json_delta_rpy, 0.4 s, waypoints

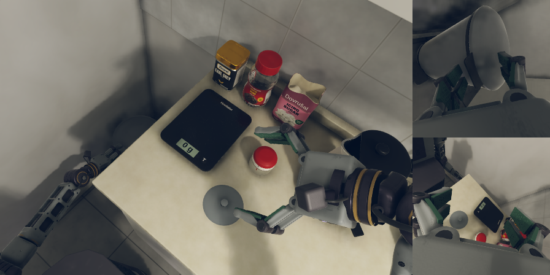R 518 -107 1196, -9 76 -65, 87 38 32, 112. L 582 445 369, 86 2 -50, 50 0 86, 76. Camera 321 -118 1607, 42 22 -88, 62 -78 10

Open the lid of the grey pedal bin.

{"right": {"position": {"x": -0.1, "y": 0.2, "z": 0.0}}, "left": {"position": {"x": 15.5, "y": 0.9, "z": 52.0}, "rotation": {"roll": 0.0, "pitch": 0.0, "yaw": -0.5}, "grip": 0.65}}
